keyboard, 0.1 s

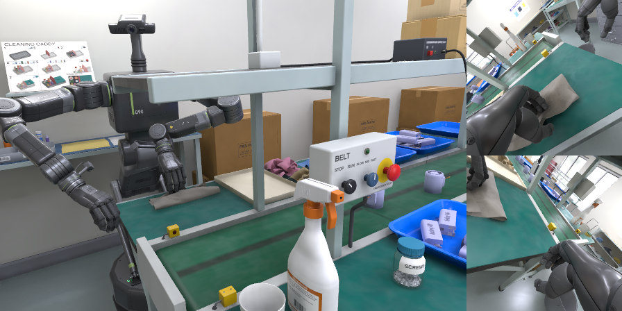R -399 444 874, 15 99 -4, 95 -16 -29, 30, tips 15 24 124, 21 69 126, 4 69 125, -12 70 122, -28 72 109. L -256 433 1119, 4 100 -7, -48 8 87, 30, tips 15 -24 124, 21 -69 125, 4 -70 125, -13 -70 121, -27 -72 109. Base. Camera 461, -1 27 96, 100 5 0

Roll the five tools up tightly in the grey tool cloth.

L> a1 f1 w1 i1 j1 x1
